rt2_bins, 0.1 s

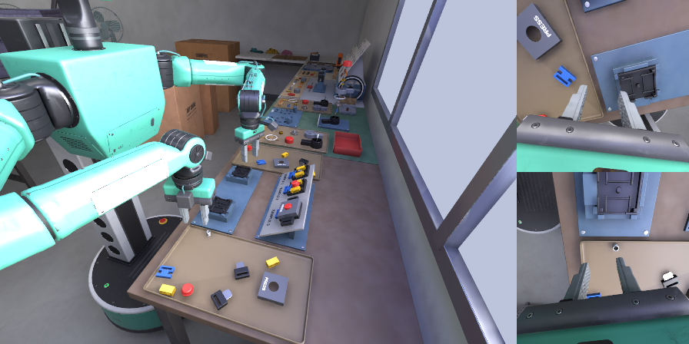R 450 -195 73, 0 0 -100, 98 19 0, 41. L 480 157 73, 1 -1 -100, -41 -91 0, 48. Base. Camera 720 -558 521, -23 79 -57, 96 29 3

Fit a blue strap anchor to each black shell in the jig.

0 126 119 127 127 128 93 160 130 137 127 128 128 110 144 128 128 128
